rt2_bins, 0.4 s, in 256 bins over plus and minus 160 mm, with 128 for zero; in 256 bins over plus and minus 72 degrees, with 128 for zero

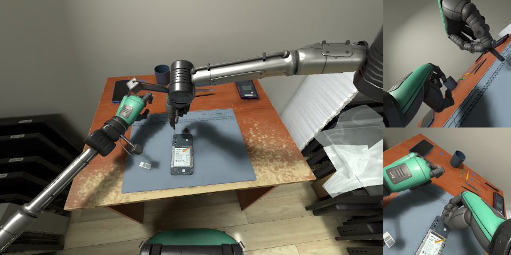R 485 64 847, -20 10 -97, 98 8 -19, 0, tips 17 38 124, 21 50 122, 4 48 119, -9 33 67, -19 34 62. L 578 161 825, 73 -24 -63, -54 37 -76, 10, tips 17 -29 107, 18 -65 108, 7 -44 74, -10 -41 65, -21 -40 59. Base. Head 0 44. Camera 148 0 1259, 60 0 -80, 0 -100 0

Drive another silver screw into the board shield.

0 126 128 128 128 127 202 255 128 128 128 128 128 128 128 128 128 128 128 128 128 128 128 128 128 128 128 128 128 228 128 128 128 128 128 128 128 128 128 128 128 128 128 128 128 128 128 128 128 128
